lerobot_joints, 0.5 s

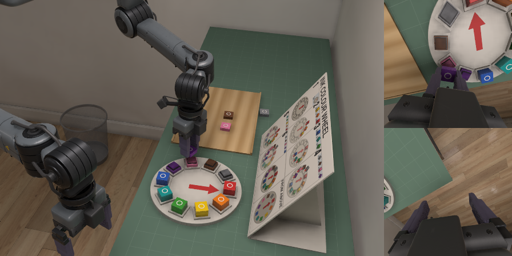R joints -14 -1 2 112 -1 -97 -2, 349 -259 957, 0 0 -100, 0 -100 0, 94. L joints -7 13 -13 95 -63 -78 71, 316 179 870, 0 0 -100, -12 -99 0, 31. Torso joints 643. Base. Camera 790 -589 1641, -41 68 -61, 85 53 2
{"right_j1.pos": -14.2, "right_j2.pos": -0.7, "right_j3.pos": 2.5, "right_j4.pos": 111.7, "right_j5.pos": -0.8, "right_j6.pos": -97.5, "right_j7.pos": -1.8, "right_grip.pos": 100, "left_j1.pos": -7.3, "left_j2.pos": 12.8, "left_j3.pos": -13.2, "left_j4.pos": 94.6, "left_j5.pos": -63.2, "left_j6.pos": -78.3, "left_j7.pos": 70.7, "left_grip.pos": 33, "t1.pos": 643.3, "forward.pos": 0.0, "left.pos": 0.0, "turn_left.pos": 0.0}

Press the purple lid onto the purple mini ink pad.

{"right_j1.pos": -14.2, "right_j2.pos": -0.8, "right_j3.pos": 2.5, "right_j4.pos": 111.7, "right_j5.pos": -0.8, "right_j6.pos": -97.4, "right_j7.pos": -1.8, "right_grip.pos": 100, "left_j1.pos": -5.8, "left_j2.pos": 15.9, "left_j3.pos": -26.5, "left_j4.pos": 94.6, "left_j5.pos": -55.3, "left_j6.pos": -76.3, "left_j7.pos": 69.3, "left_grip.pos": 22, "t1.pos": 643.3, "forward.pos": 0.0, "left.pos": -0.1, "turn_left.pos": 0.0}
